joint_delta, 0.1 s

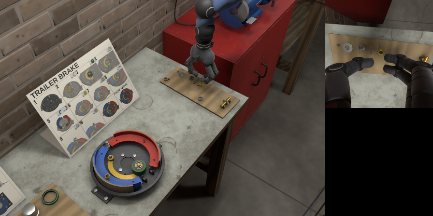R joints 91 60 -116 98 -65 -3 -33, 709 -496 68, 0 0 -100, -94 35 0, 22, tips 0 -23 159, 15 21 160, -15 22 160. Torso joints 897. Base. Camera 519 645 1140, 21 -63 -74, -95 -30 -1

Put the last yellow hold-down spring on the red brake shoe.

R491501503495505498524501t500500500i500500500m500500500 B500500500
